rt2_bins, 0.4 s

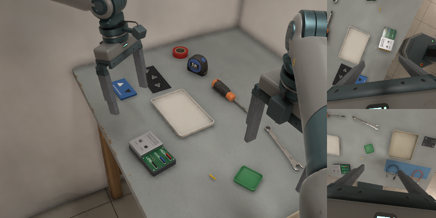R 712 -125 223, 0 0 -100, 0 -100 0, 128. L 590 277 140, 6 -18 -98, -86 -51 4, 128. Camera 321 -373 713, 37 65 -66, 87 -50 0

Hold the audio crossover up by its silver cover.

0 128 128 128 128 128 128 0 130 87 102 122 118 73 0
